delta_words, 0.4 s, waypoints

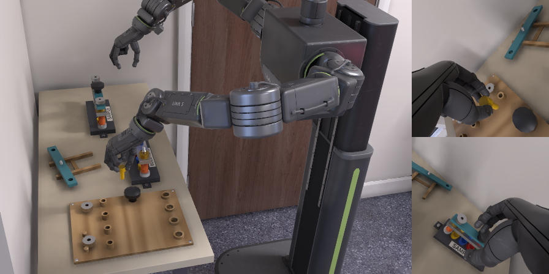R -217 642 1429, 0 100 0, -96 0 -27, 35, tips 13 16 105, 19 63 105, 5 63 105, -8 34 55, -18 33 50. L -177 734 1017, 0 100 0, 99 0 11, 11, tips 13 -27 104, 20 -50 105, 5 -51 105, -8 -34 49, -18 -34 44. Base. Camera 856, 2 53 85, 100 -4 0

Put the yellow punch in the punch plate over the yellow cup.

R right 0t500500500m500500500l500500500 L right 23 up 25 away 107 tipaway 0 close 11t502487495i499508497m500506497r499499499l500499499 B500500500
